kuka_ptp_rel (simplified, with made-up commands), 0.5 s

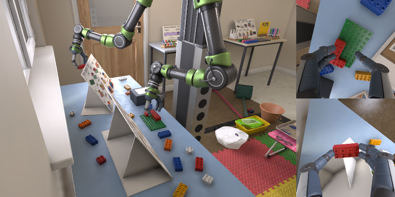R joints 48 24 77 39 -100 106, 477 -558 186, -9 6 -99, -81 -59 4, 57, tips 0 -36 145, 12 39 147, -12 39 146. L joints -70 -30 115 -36 -90 -89, 189 81 70, -9 4 -99, 93 36 -7, 46, tips 0 31 145, 12 -32 146, -12 -32 146. Torso joints 705. Base. Camera 624 928 660, -38 -80 -47, -91 42 1

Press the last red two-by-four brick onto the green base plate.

R: PTP_REL {A1 -0.21, A2 0.02, A3 0.20, A4 -0.22, A5 -0.13, A6 0.16}
R: GRIP(42.6)
L: PTP_REL {A1 0.62, A2 -0.06, A3 0.03, A4 0.19, A5 0.28, A6 -0.28}
L: GRIP(46.9)
